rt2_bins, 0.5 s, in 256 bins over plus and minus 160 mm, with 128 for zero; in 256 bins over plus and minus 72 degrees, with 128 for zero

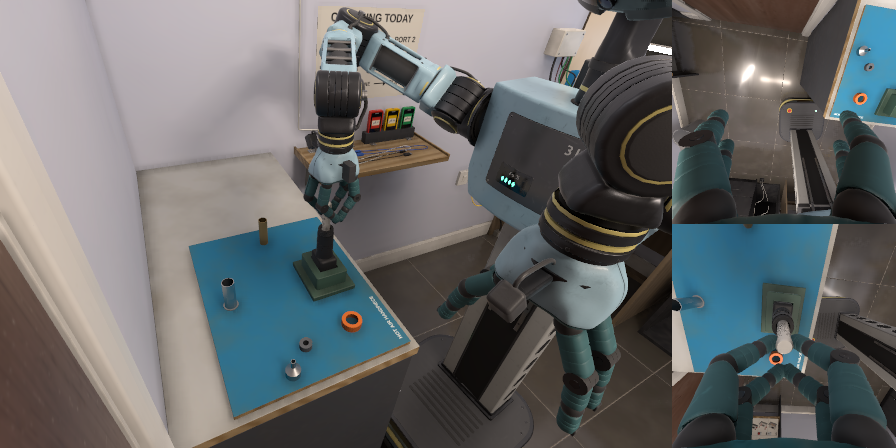R 401 -214 203, -4 0 -100, -100 0 4, 9, tips 19 -12 130, 19 13 131, -19 5 130, -19 -5 130. L 458 175 302, 0 0 -100, 0 -100 0, 112, tips 19 66 131, 19 -66 131, -19 -66 131, -19 66 131. Base. Camera 729 237 586, -48 -64 -59, -83 55 7

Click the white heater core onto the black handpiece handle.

0 127 128 128 128 128 128 255 128 128 128 128 128 128 128 128 128 128 128 128 128 128 128 128 128 128 0 128 128 128 128 128 128 128 128 128 128 128 128 128 128 128
